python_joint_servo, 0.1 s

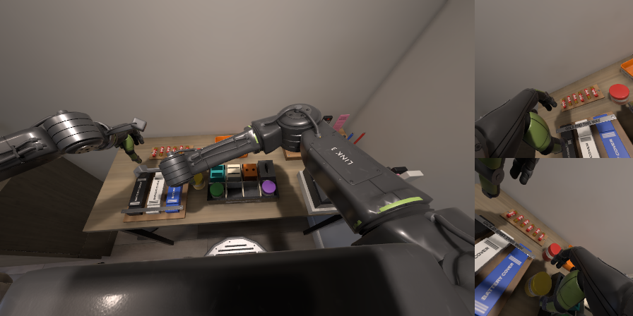R joints 79 -8 -103 97 42 -92 109, 389 141 106, 0 -1 -100, 100 1 0, 66, tips 15 6 125, 24 88 126, 6 88 125, -10 41 65, -21 39 59. L joints 82 75 -86 132 49 -77 76, 427 306 202, 1 0 -100, -96 -26 -1, 63, tips 15 -8 124, 24 -86 126, 7 -86 125, -10 -40 66, -22 -39 60. Torso joints 463. Base. Head -3 56. Camera 94 0 620, 56 -4 -83, -6 -100 0
right.servo_j([1.382, -0.133, -1.801, 1.687, 0.739, -1.597, 1.901])
right.gripper.move(0.066)
right.move_thumb(0.015, 0.006, 0.125)
right.move_index(0.024, 0.088, 0.126)
right.move_middle(0.006, 0.088, 0.125)
right.move_ring(-0.010, 0.041, 0.065)
right.move_little(-0.021, 0.039, 0.059)
left.servo_j([1.428, 1.317, -1.504, 2.296, 0.862, -1.349, 1.328])
left.gripper.move(0.063)
left.move_thumb(0.015, -0.008, 0.124)
left.move_index(0.024, -0.086, 0.126)
left.move_middle(0.007, -0.086, 0.125)
left.move_ring(-0.010, -0.040, 0.066)
left.move_little(-0.022, -0.039, 0.060)
torso.move(0.463)
base.move(0.000, 0.000, 0.000)
head.move(-0.060, 0.973)

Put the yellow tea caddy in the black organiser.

right.servo_j([1.327, -0.129, -1.794, 1.672, 0.680, -1.603, 1.884])
right.move_ring(-0.010, 0.041, 0.066)
right.move_little(-0.021, 0.039, 0.060)
left.servo_j([1.427, 1.316, -1.505, 2.295, 0.860, -1.348, 1.329])
left.move_thumb(0.015, -0.008, 0.125)
left.move_middle(0.006, -0.086, 0.125)
left.move_ring(-0.010, -0.040, 0.065)
left.move_little(-0.022, -0.039, 0.059)
head.move(-0.060, 0.971)
